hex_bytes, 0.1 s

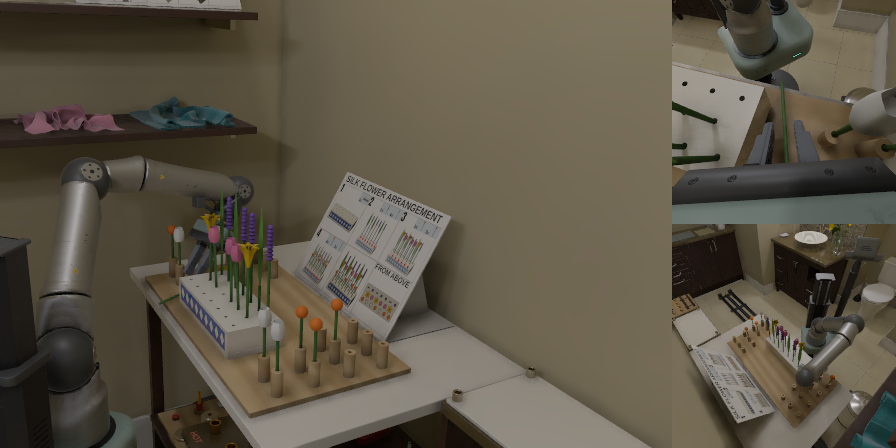R -310 607 1458, -41 77 -49, -77 0 63, 24. Camera 670, 1 31 95, 100 -4 0

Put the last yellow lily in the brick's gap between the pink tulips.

7B78038637FD7F6810C76
